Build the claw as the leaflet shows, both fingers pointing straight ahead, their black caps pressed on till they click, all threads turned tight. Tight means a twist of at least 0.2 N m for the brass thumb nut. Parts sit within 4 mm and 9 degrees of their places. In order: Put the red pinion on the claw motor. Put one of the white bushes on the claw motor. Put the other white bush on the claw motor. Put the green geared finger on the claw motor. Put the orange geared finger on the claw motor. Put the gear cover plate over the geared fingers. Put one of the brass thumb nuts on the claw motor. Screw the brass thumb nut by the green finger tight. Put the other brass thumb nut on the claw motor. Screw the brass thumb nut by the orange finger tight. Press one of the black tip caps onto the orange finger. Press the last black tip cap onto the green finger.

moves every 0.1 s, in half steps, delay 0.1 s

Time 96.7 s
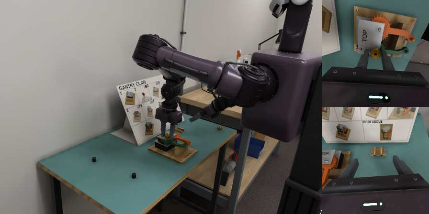C520 R551624556433564538550500587090e670585572 L517632511500600500595500468032e497530447

L502500499500386500500
L501500497500386500500e496520498
L502500499500384500500
L503498501500384500500
L502498499500386500500e502500506
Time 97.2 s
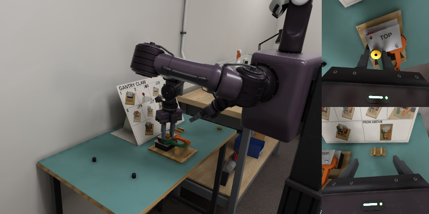C520 R551624556433564538550500587090e670585572 L517632511500600500572500570032e496536446

L501498497500386500500
L502498499501386502500e501506504
L501500497500386500500e503496508
L502500499500386500500
L500498500500386500500e502502506
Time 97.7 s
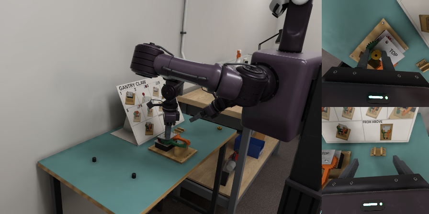C520 R551624556433564538550500587090e670584573 L517632511500600500472500596032e496536446

L501498497500386500500e502492503
L501498497500386500500
L502498499500384500500e501502504
L501500497500384500500e502496506
L502498499500386500500
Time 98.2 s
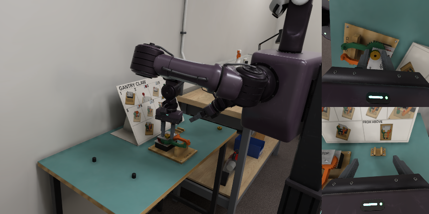C520 R551624556433564538550500587090e670584572 L517632511500600500402500519032e496535446

L502500499500386500500e502500506
L501500497500394500481e502492503
L501498497500434500500
hold
L502498499500496500500
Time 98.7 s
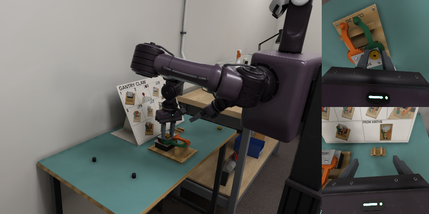C520 R551624556433564538550500587090e670585572 L518632511500600500414500449025e496535446

hold
hold
hold
hold
L498498497500550500500
L498498497500598500500e503482505
